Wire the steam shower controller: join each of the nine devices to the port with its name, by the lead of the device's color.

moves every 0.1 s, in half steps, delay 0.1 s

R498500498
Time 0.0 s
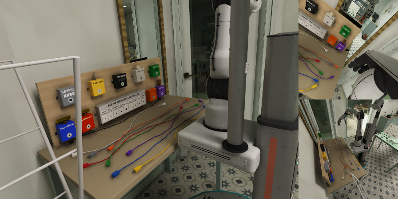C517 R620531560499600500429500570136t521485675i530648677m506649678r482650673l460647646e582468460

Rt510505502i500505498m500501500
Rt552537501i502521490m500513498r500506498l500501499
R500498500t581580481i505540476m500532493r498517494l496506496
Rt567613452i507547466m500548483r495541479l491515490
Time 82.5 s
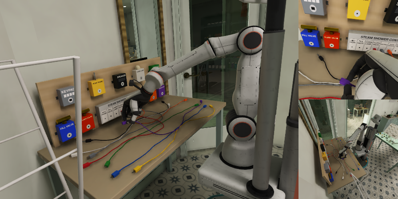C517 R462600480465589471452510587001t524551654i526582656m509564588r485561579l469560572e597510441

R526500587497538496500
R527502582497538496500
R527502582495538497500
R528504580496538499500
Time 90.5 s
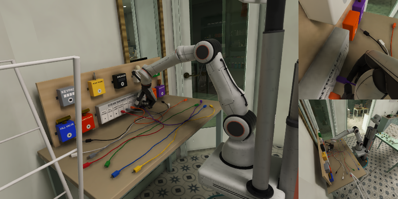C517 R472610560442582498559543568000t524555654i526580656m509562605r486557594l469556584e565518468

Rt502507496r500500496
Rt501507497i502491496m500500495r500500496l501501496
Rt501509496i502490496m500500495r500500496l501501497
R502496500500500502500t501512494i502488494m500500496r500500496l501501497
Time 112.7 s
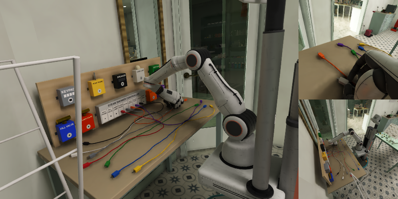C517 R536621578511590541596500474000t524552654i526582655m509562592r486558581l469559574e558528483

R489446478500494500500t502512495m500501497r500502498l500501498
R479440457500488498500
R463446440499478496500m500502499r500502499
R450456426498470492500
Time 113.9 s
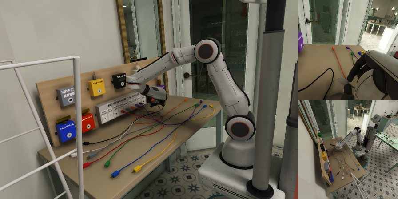C517 R500602539498589545594486532000t525552654i526582656m509564589r486561579l469560572e561517456

R422502436501466494500
R419504441503466495500
R416506448503466495500
R413506452503466495500
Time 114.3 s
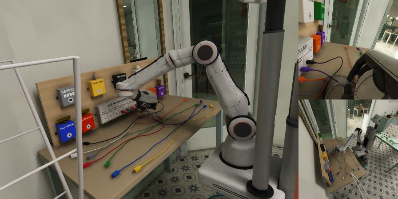C517 R482603526491589546582480554000t525552654i526582656m509564589r486561579l469560572e557518451

R410508461503466495500
R408514470504466497500
R410516490504472499500
R413518505502478500500
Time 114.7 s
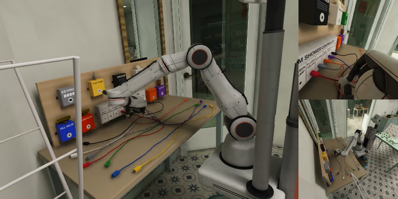C517 R461606520485588546566475570000t525552654i526582656m509564589r486561579l469560572e548522449

R432516518500488500500
R454512524500494502500
R479504518
R496500509
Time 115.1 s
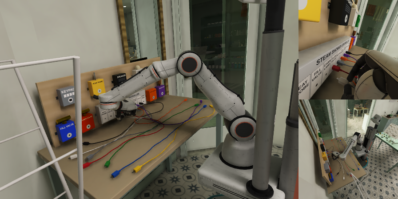C517 R450609523483588545562474574000t525552654i526582656m509564589r486561579l469560572e540528451

hold
hold
hold
hold
R505496503
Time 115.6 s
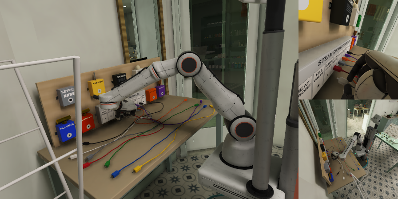C517 R450609523482587545562474574000t525552654i526582656m509564589r486561579l469560572e540528451

hold
hold
R502498502
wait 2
R493496507500496500500
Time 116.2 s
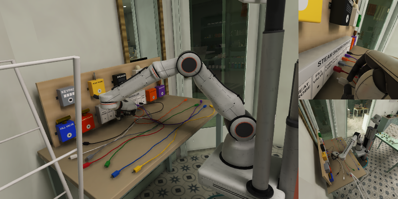C517 R450609524482587545562474574000t525552654i526582656m509564589r486561579l469560572e541527451

R484496513500490500500
R483496516500488502500
R485496515500490502500
R488496513
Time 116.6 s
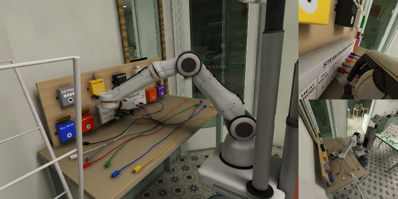C517 R447608526479587544557474578000t525552654i526582656m509564589r486561579l469560572e540528452

R490498510500496500500
R492500510
R492498510
R495498505500500502500
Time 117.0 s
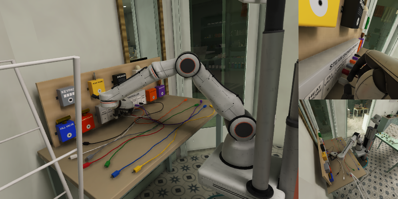C517 R444608529478587543555474579000t524552654i526582656m509564589r486561579l469560572e539529453

hold
hold
R495498507t503517491i503484491
R490498510t503518491i503483491
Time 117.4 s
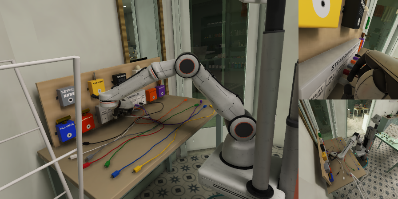C517 R443608529478587544556475579000t524552654i526582656m509564589r486561579l469560572e539529453

R488498511t504520490i504482490
R486498511
R488500511
hold
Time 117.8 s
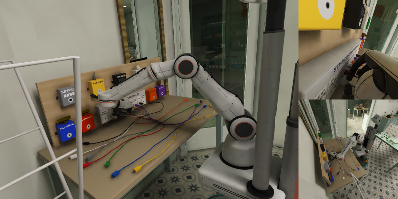C517 R442608530478587544556475579000t523552654i530584656m509564589r486561579l469560572e537530454

hold
R495500505t502510496i498489495
R501498504t501500500i500499500
R502498502t501499500i501501500
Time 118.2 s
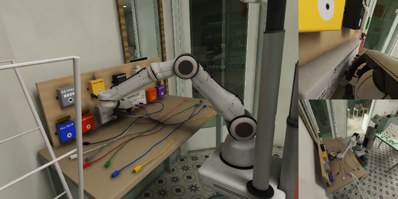C517 R442608530477587544556475579000t522552654i529583656m509564589r486561579l469560572e538530454

Rt501498500i502502500
Rt500498500i500503500
Rt500497500i500503500
Rt501496500i500503500
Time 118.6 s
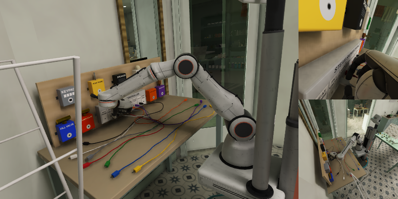C517 R442608530478587544555474579005t522549654i530587657m509564589r486561579l469560572e538530454

hold
Rt501497500i497501500m500498507r500500504l501498505
Rt501498501m500497510r500498505l500498504
Ri496500500m500498510r500497510l501497508
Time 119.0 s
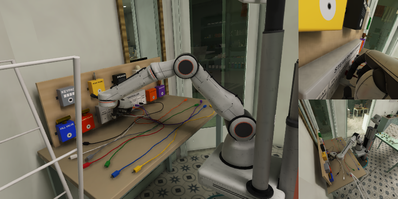C517 R442608530478587544555474579009t523545654i528589656m509561596r486560583l469558576e538530454

R504498499i497500500m500500508r500499506l500499505
Rr499500505l500501504
Rm500501503r500500503l500500502
R502498500r500500503l501500502
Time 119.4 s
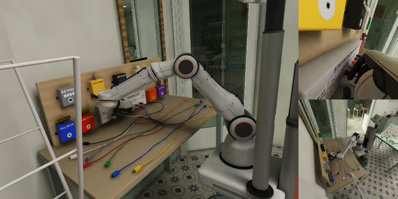C517 R442608530478587544555474579009t524544655i525589656m509562604r486558591l469557582e538530454

Rm499500501r500499502
R507490494t500496500i499504500r500499502l501499502
R518474486m500500501
R527458470500496500500
R532448455498488500500i500501500
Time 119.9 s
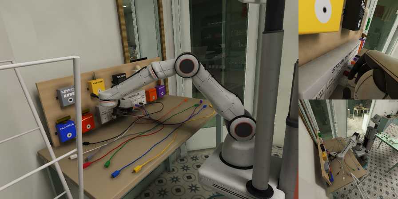C517 R444605528477587544555474579014t524541655i524592657m509561605r486557594l470556584e542526452

R524450448496480501500
R507464456496472501500
R494476462496466501500
R490480461494462501500
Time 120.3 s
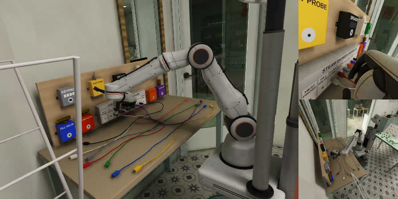C517 R447596518470588538541476588016t524540655i525593657m509562605r486557594l470556584e556518448

R487482456495462503500
R486486452495464503500
R485488448494464501500
R485490444494462501500
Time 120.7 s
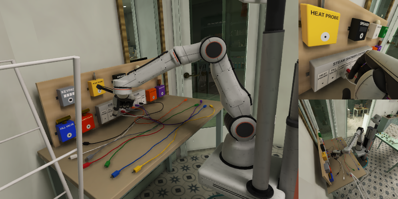C517 R443593507460588525515480597016t524540655i525593657m509562605r486557594l470556584e566514446

R486492440494462501500
R485494438494462499500
R487494437494462499500
R489496435494462501500
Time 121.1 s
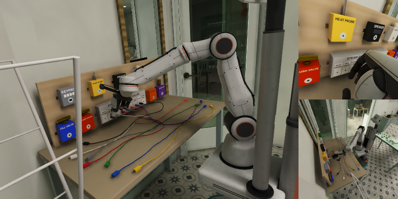C517 R438592493456589510488483598016t524540655i525593657m509562605r486557594l470556584e574512444

R490498433494462501500
R492500432494462499500
R494500430493462497500
R496500429494462499500
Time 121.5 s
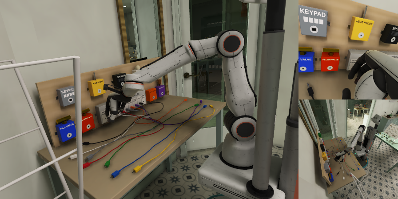C517 R436593478456590495461486591016t524540655i525593657m509562605r486557594l470556584e580511443

R498502429494462499500
R502506428493462497500
R504508428493462497500
R506508427495462497500
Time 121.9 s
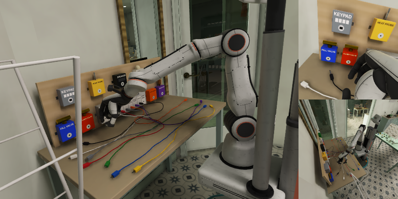C517 R435594461462590480437490577016t524540655i525593657m509562605r486557594l470556584e583510443

R510510429495462497500
R512512430495462497500
R515516434495462497500
R517518433495462497500
